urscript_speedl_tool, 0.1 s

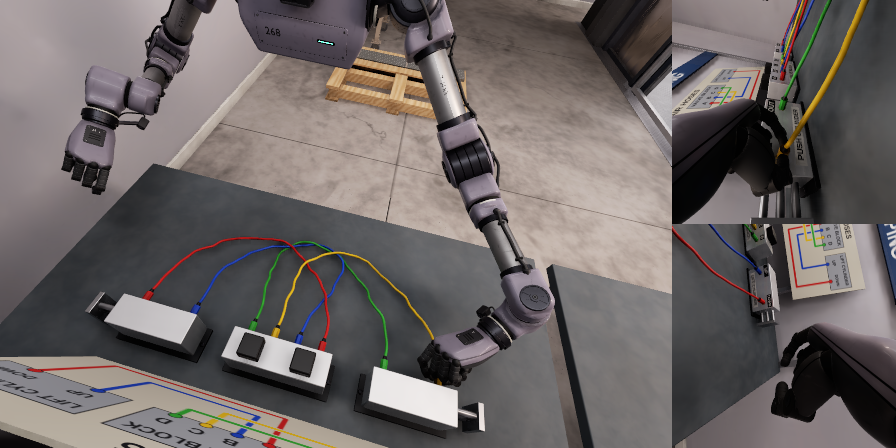R -507 537 478, -50 79 -36, 43 -13 -89, 11, tips 15 28 109, 23 65 110, 5 44 74, -11 40 66, -27 37 59. L 259 649 108, -26 70 -66, 96 26 -10, 1, tips 13 -34 108, 22 -57 110, 5 -45 62, -12 -43 55, -28 -40 51. Base. Camera 700, 7 79 60, 100 -9 0

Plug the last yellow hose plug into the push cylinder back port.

speedl(in_tool([0.000, 0.000, 0.000, 0.00, 0.00, 0.00]), a=5) # right
rq_move(224) # right
set_thumb([0.000, 0.000, 0.000]) # right
set_index([0.000, 0.000, 0.000]) # right
set_middle([0.000, 0.000, 0.000]) # right
set_ring([0.000, 0.000, 0.000]) # right
set_little([0.000, 0.000, 0.000]) # right
speedl(in_tool([-0.009, -0.002, 0.008, 0.00, 0.00, 0.00]), a=5) # left
rq_move(254) # left
set_thumb([-0.025, 0.094, 0.050]) # left
set_index([0.005, -0.085, 0.055]) # left
set_middle([0.000, 0.000, 0.000]) # left
set_ring([0.000, 0.000, 0.000]) # left
set_little([0.000, 0.000, 0.000]) # left
set_base([-0.003, 0.000, 0.01])
